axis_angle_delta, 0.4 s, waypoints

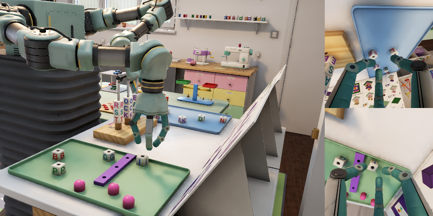R 631 -262 72, 0 0 -100, 99 -15 0, 33, tips 0 -39 147, 15 8 147, -15 9 146. L 425 129 97, 44 24 -87, -49 87 0, 33, tips 0 39 147, 14 -9 146, -15 -8 146. Base. Camera 960 -946 395, -38 88 -28, 91 41 5

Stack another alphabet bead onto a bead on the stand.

right position: 0.0 0.0 0.0; gripper: 3.3; thumb: 0.0 0.0 0.0; index: -0.1 0.1 0.1; middle: 0.0 0.0 0.0
left position: 4.7 6.5 -2.8; rotation: 0.01 0.04 1.00 7.0; thumb: 0.0 0.0 0.0; index: 0.0 0.0 0.1; middle: -0.1 0.0 0.1
